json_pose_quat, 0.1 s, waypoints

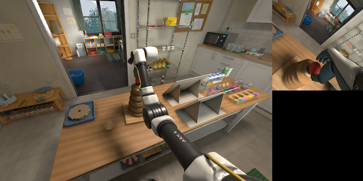R 660 -262 351, 1 0 -100, 100 6 1, 52, tips 15 13 124, 21 81 126, 4 80 125, -13 81 121, -27 82 109. Base. Head -20 36. Camera 83 -34 706, 75 -28 -60, -34 -94 0
{"arm": {"position": [0.660, -0.262, 0.351], "rotation": [0.003, 0.684, 0.729, 0.001], "gripper": 0.052, "thumb": [0.015, 0.013, 0.124], "index": [0.021, 0.081, 0.126], "middle": [0.004, 0.080, 0.125], "ring": [-0.013, 0.081, 0.121], "little": [-0.027, 0.082, 0.109]}, "base": [0.000, 0.000, 0.000], "head": [-0.350, 0.627]}

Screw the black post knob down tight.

{"arm": {"position": [0.674, -0.247, 0.349], "rotation": [0.001, 0.680, 0.733, 0.000], "ring": [-0.013, 0.080, 0.121], "little": [-0.027, 0.083, 0.109]}, "head": [-0.347, 0.628]}
